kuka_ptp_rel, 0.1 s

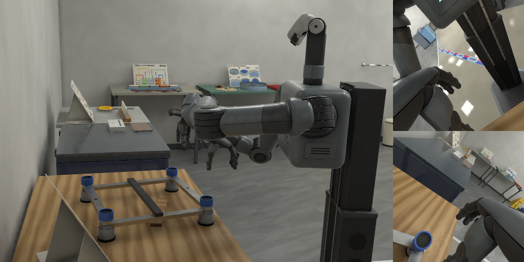R joints 10 29 6 110 -9 -111 70, 488 -481 230, 3 -2 -100, 19 -98 2, 79, tips 16 -1 123, 28 95 124, 6 95 125, -17 95 121. L joints 82 21 -74 100 121 -77 -76, 324 -142 229, -2 -3 -100, 97 26 -3, 80, tips 16 1 123, 28 -95 125, 6 -95 124, -17 -95 121. Torso joints 735. Base. Camera 403 1437 712, 1 -98 -22, -100 -2 3

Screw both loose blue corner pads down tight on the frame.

R: PTP_REL {A1 -0.11, A2 -0.04, A3 0.04, A4 0.26, A5 -0.05, A6 -0.11, A7 -0.04}
R: GRIP(79.3)
L: PTP_REL {A1 0.00, A2 0.18, A3 0.03, A4 0.45, A5 -0.03, A6 0.13, A7 0.25}
L: GRIP(79.3)
